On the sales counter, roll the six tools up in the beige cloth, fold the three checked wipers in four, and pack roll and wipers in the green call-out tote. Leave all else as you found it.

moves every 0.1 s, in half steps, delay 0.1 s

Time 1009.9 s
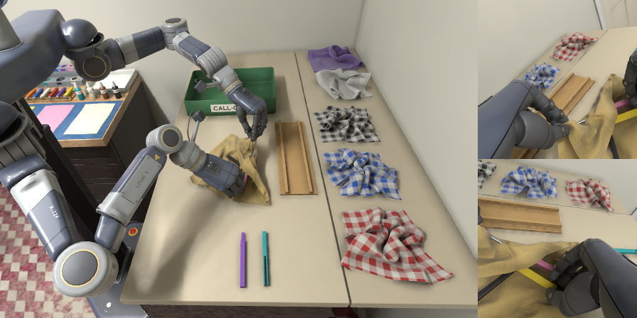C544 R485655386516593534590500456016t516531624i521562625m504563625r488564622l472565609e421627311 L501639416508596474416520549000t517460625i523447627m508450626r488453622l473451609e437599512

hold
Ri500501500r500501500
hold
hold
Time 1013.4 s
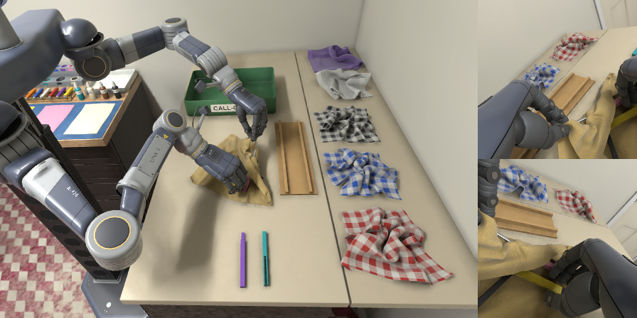C544 R487656388523597508585484450018t515530625i521563625m504563625r488564621l473566609e433621322 L501639416508596474416520549000t517460625i523447627m508450626r488453622l473451609e437599512

R498500502496496502500
R500500502496496502500
R500502502496496502500
R500500502494496502500
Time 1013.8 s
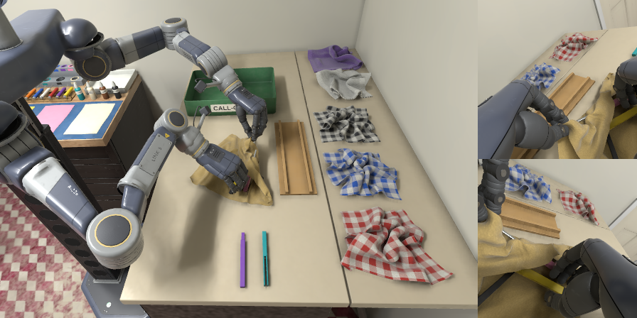C544 R488656389521598506587485453018t515530625i521563625m504563625r488564621l473566609e434620323 L501639416508596474416520549000t517460625i523447627m508450626r488453622l473451609e437599512

R500500502496496502500
R498500502498498502500
hold
R498500500498498500500
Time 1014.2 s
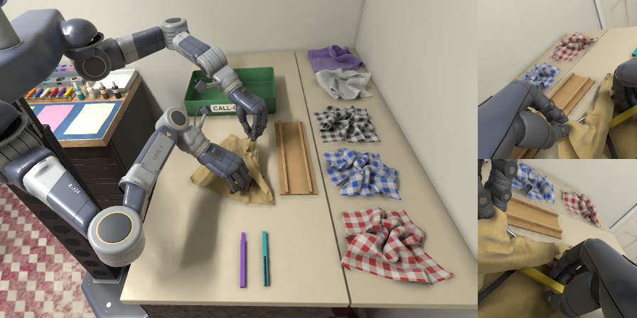C544 R488656389519598504588485455018t515530625i521563625m504563625r488564621l473566609e435619323 L501639416508596474416520549000t517460625i523447627m508450626r488453622l473451609e437599512

hold
R498498500500500500500
hold
hold
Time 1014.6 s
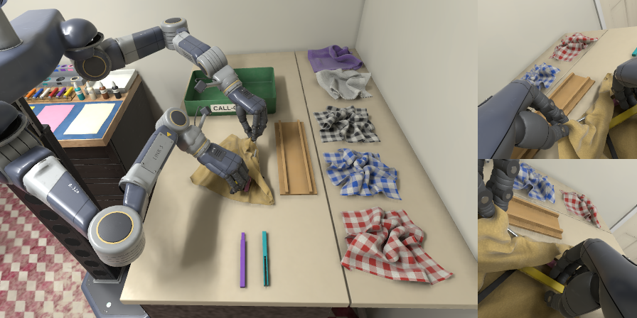C544 R488656389519598504588484456018t515530625i521563625m504563625r488564621l473566609e435619323 L501639416508596474416520549000t517460625i523447627m508450626r488453622l473451609e437599512

Rt500506500i500497500m500496500r500496500l500495500
hold
Ri500496500m500496500r500496500l500495500
Rt500501500i500496500r500496500l500497500
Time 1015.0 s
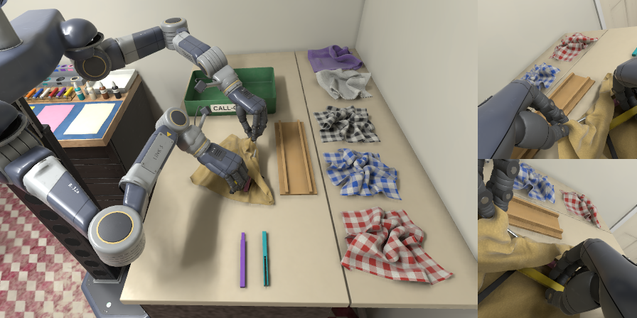C544 R488656389519598504588484456011t515534625i521561625m504560625r488561621l472562609e435619323 L501639416508596474416520549000t517460625i523447627m508450626r488453622l473451609e437599512

Rm500501500l500498500
Rt500503499i499500500m500499500r500495500l500497500
Rt501512496i499497499m500497499
Rt502520493i499492497m500495498r500498499
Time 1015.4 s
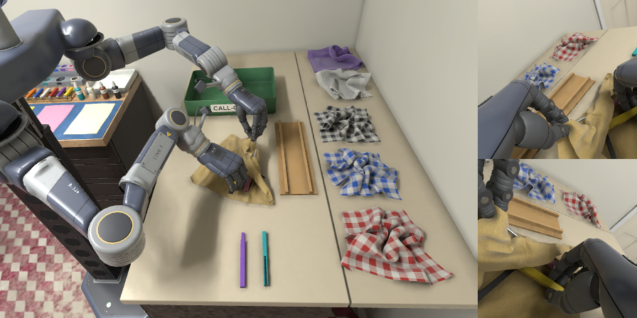C544 R488656389519598504588484456011t515534625i521560625m504560625r488557622l472558609e435619323 L501639416508596474416520549000t517460625i523447627m508450626r488453622l473451609e437599512

Rt502523491i500488495m500494497r500497499
hold
Ri500487495l500499500
Rt501520492r501497499
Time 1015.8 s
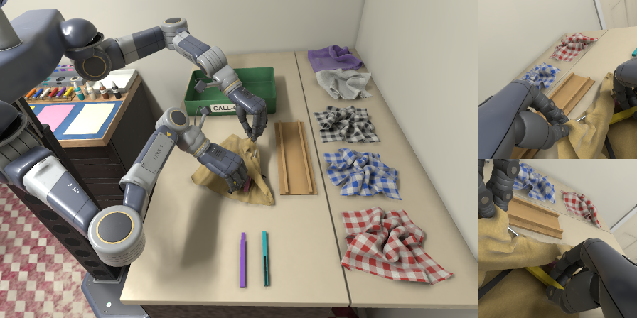C544 R488656389519598504588484456007t516538624i521560625m504559625r487556622l472557609e435619323 L501639416508596474416520549000t517460625i523447627m508450626r488453622l473451609e437599512

Rr501496499
hold
hold
hold
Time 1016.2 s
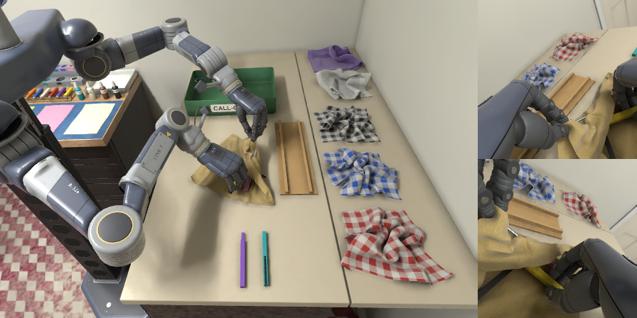C544 R488656389519598504588484456007t516537624i522560625m504558625r488556622l472556609e435619323 L501639416508596474416520549000t517460625i523447627m508450626r488453622l473451609e437599512

hold
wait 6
Rt500520492r500496498
hold
hold
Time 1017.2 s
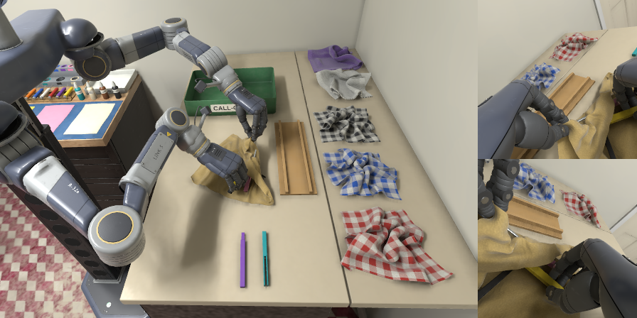C544 R488656389519598504588484456007t516537624i522560625m504558625r488555622l472556609e435619323 L501639416508596474416520549000t517460625i523447627m508450626r488453622l473451609e437599512

hold
R498498498
R496496496
R494494494
R494492492
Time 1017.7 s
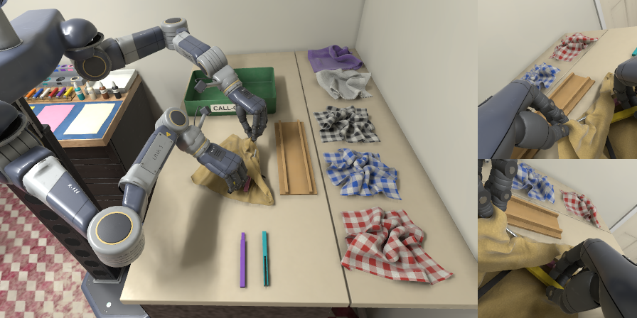C544 R487656389519598504588484456007t516537624i522560625m504558625r488555621l472556609e434619323 L501639416508596474416520549000t517460625i523447627m508450626r488453622l473451609e437599512

R492492488t499520492
R491492486e495492486
R489492482500498502500
R489494480
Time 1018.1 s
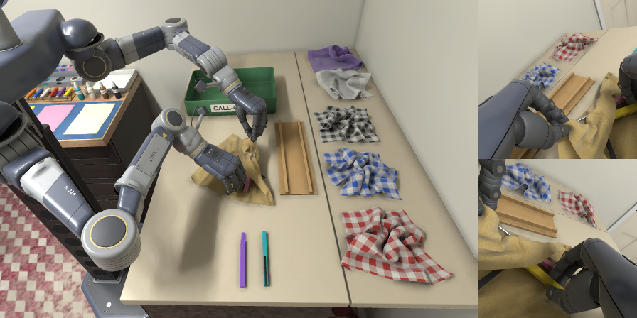C544 R486655386519598504589484456007t516537624i522560625m504558625r487555621l472556609e433618321 L501639416508596474416520549000t517460625i523447627m508450626r488453622l473451609e437599512

R489494480500498502500
R487496477500498504500
R487496477500498504500
R487496477498498504500
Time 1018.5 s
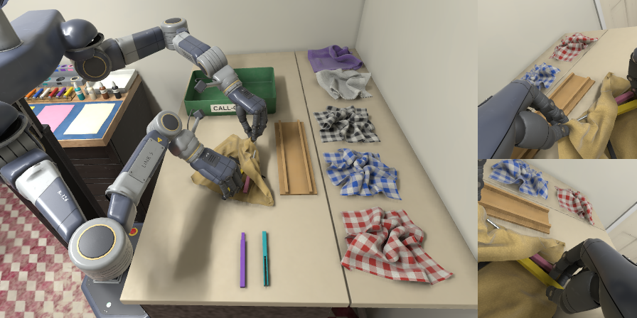C544 R483654381516599504590487458007t516537624i522560625m504558625r487555621l472556609e429618315 L501639416508596474416520549000t517460625i523447627m508450626r488453622l473451609e437599512

R487494477498498504500
R489494478500498502500e483492479
R489496478500498502500
R487496477500498504500t498520492r501496498
